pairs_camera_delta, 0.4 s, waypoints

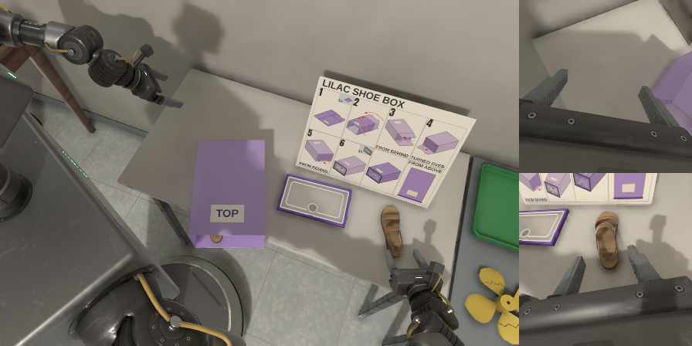R 384 221 982, 0 -50 87, 100 -1 -1, 66. L -268 -249 1101, 58 9 81, 47 78 -42, 110. Base. Camera 1798, -1 -47 -88

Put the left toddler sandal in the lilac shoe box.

R: position x=+2 y=-30 z=+62 rotation rx=+0.0 ry=-0.1 rz=-0.4 | L: position x=+0 y=+0 z=-1 | base forward=+0 left=+0 turn_left=+0.0
